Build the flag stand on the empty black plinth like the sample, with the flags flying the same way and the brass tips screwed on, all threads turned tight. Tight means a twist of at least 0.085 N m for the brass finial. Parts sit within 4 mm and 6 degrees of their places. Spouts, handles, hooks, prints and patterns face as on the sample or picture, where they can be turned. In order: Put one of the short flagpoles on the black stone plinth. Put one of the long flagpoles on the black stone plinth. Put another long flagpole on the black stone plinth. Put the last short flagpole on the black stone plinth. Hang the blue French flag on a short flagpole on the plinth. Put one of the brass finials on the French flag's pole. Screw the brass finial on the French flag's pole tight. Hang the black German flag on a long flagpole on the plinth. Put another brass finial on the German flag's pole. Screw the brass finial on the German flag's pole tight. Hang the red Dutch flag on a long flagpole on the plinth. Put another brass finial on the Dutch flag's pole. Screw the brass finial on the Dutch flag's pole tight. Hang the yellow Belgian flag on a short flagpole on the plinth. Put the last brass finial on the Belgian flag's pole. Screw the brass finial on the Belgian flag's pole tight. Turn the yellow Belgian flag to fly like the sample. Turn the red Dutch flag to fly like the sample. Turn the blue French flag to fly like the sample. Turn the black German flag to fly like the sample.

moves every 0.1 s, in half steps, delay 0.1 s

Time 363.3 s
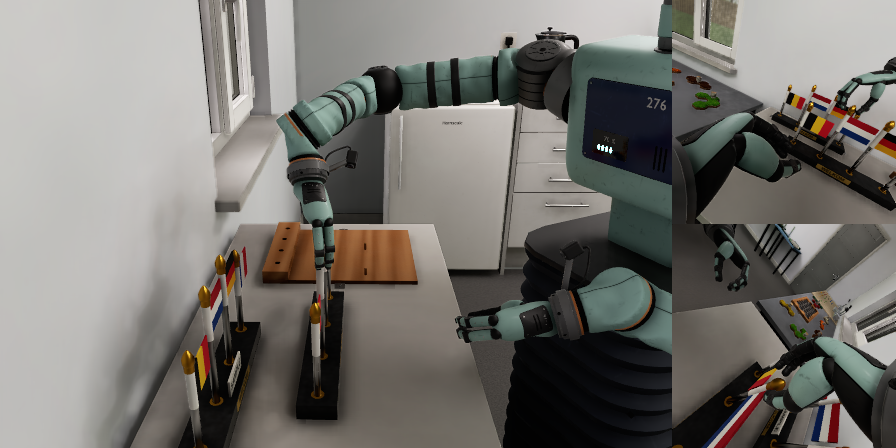C522 R493596451500600500514500401030t513518604i520561606m505561606e521547538 L546609427441542569576500565013t513473604i518448605m504448605e648600367

R504498492
R501498492
R501496492
R502496493
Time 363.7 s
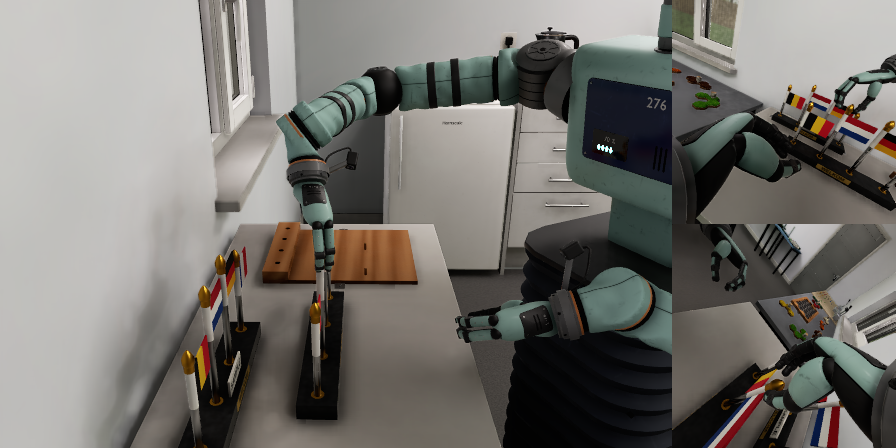C522 R493596450500600500514500401030t513518604i520561606m505561606e521547537 L546609427441542569576500565013t513473604i518448605m504448605e648600367

R502496496
R503496497
hold
R503498503
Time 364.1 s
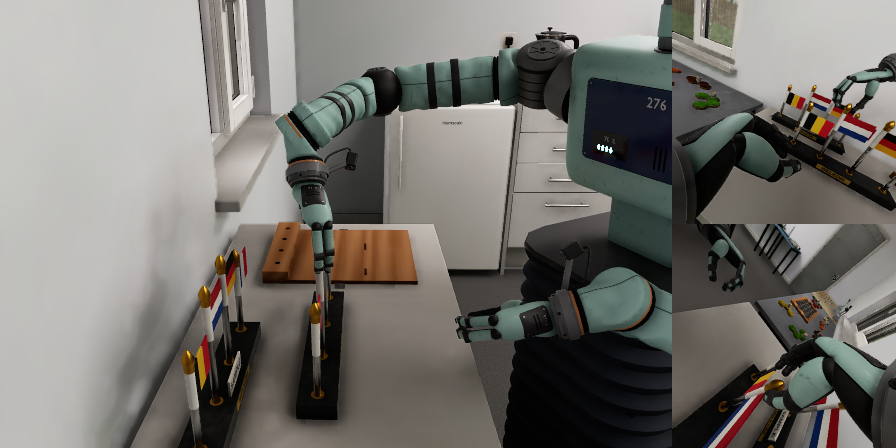C522 R493595448500600500514500401030t513518604i520561605m505561606e521547536 L546609427441542569576500565013t513473604i518448605m504448605e648600367

R501498504
R502496506
R502496506
R502498506
